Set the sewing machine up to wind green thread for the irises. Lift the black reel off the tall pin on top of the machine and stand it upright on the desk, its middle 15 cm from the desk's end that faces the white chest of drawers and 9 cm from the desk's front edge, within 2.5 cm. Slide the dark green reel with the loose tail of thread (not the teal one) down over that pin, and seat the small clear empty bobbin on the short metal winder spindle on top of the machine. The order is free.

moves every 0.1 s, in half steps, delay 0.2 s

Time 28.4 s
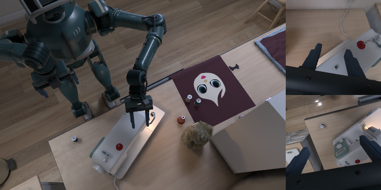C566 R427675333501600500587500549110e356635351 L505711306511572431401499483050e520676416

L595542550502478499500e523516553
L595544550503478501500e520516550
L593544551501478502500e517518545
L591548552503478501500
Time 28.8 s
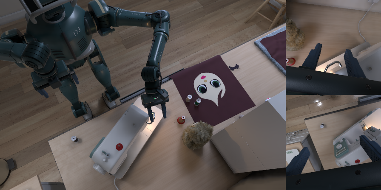C566 R428675333501600500587500549110e356635351 L528720318523573436406499466050e526681427

L591550552503476501500
L590552552503476501500
L588554553502478499500
L586554554500478500500
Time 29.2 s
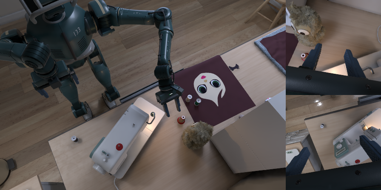C566 R428675333501600500587500549110e356635351 L547730329532574441413499450050e529685436

L584556555501478502500e506518531
L580558559503478501500
L575560559502478499500
L572566563503478501500
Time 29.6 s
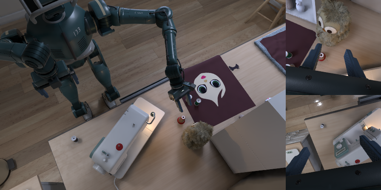C566 R428675333501600500587500549110e356635351 L565742341541575448422499437050e531690443

L569568565501478502500
L559570567501476502500
L553574568502476499500
L548580563502478499500
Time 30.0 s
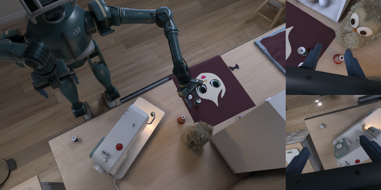C566 R428675333501600500587500549110e356635351 L578754353547576455432499427050e532695448

L546586558503478501500e500522500
L540584543501482502500e499522485
L534576524500486500500
L523560511
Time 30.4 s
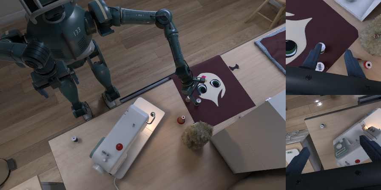C566 R428675333501600500587500549110e356635351 L590773368554577465446500416050e532701450

L514540502
L506518499
hold
hold
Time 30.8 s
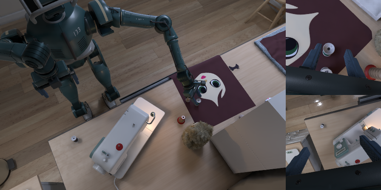C566 R428675333500600500587500549110e356635351 L594783370556577468450500413050e532705446

hold
hold
L499498498
hold
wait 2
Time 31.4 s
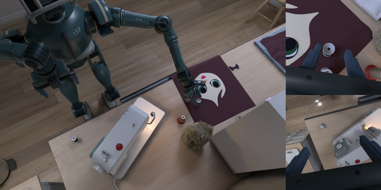C566 R428675333501600500587500549110e356635351 L594784370556576468450500414050e532706445

L507506505500500500496
L515514513
L518532509
L516544501
L512544497
